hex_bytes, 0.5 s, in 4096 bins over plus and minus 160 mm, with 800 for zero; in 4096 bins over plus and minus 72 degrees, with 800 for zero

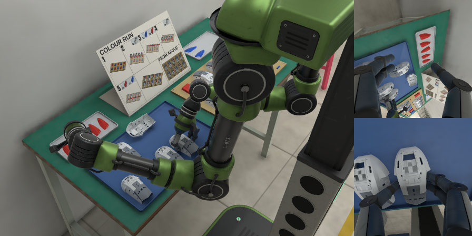R 29 1033 902, 0 100 0, 69 0 73, 48, tips 0 -32 144, 12 33 146, -12 33 146. L -310 868 753, -17 87 47, -46 -49 74, 75, tips 0 47 145, 12 -46 147, -12 -46 146. Base. Camera 1050, 0 70 71, 100 0 0

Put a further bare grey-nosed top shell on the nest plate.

8448A05A97CB8447AABC28007C381F80083E81180083180480080080080080080065A800800800800800800800800800800800800
